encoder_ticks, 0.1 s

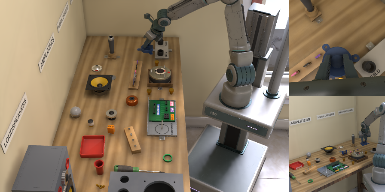R joints 134 22 50 112 -43 30 -140, 22 -545 119, -6 -48 -88, -99 12 0, 26. Torso joints 396. Base. Camera 1470 295 1153, -66 -39 -64, -51 86 0
3577,2304,2619,3324,1555,2391,452,26,396,0,0,2048

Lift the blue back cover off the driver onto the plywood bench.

3554,2374,2583,3253,1524,2401,431,0,396,0,0,2048
